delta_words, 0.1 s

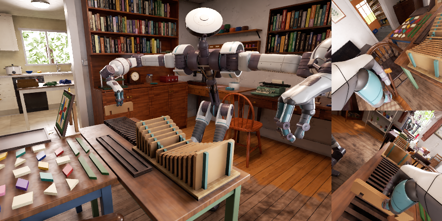R -351 319 1413, -1 100 1, 60 1 -80, 8, tips 20 45 154, 31 73 154, 6 73 155. L 355 206 516, 0 100 0, 97 0 23, 17, tips 19 -40 153, 30 -78 155, 6 -78 155. Base. Camera 487, 0 26 97, 100 1 0

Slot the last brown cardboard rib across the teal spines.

R right 32 up 15 near 43 tipaway 0 close 8t502516495i499490497m500493497 L right 0 close 1t500500500i500500500m500500500
